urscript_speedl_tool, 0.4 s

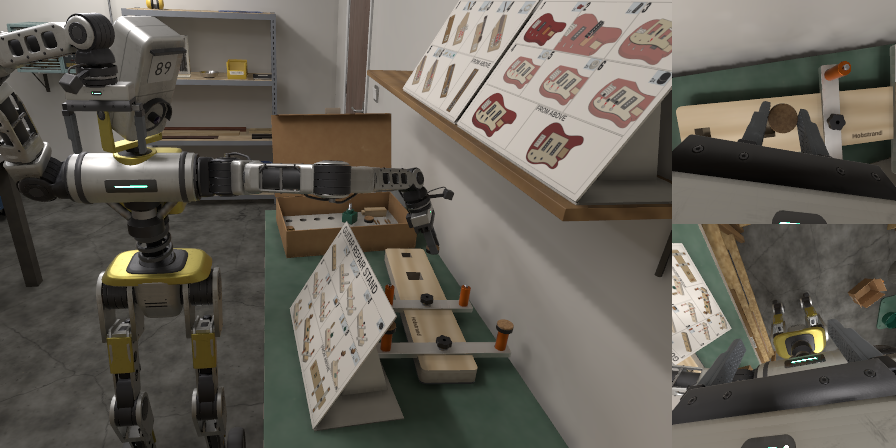R -432 272 906, 0 100 0, -99 0 -13, 110. L 302 619 1200, 41 91 -11, -25 0 -97, 37. Base. Camera 783, 2 42 91, 100 -4 0

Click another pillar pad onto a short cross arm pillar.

speedl(in_tool([0.000, 0.000, 0.000, 0.00, 0.00, 0.00]), a=5) # right
rq_move(0) # right
speedl(in_tool([0.001, 0.001, -0.002, -0.01, -0.01, -0.01]), a=5) # left
rq_move(255) # left
set_base([0.084, 0.000, 0.003])
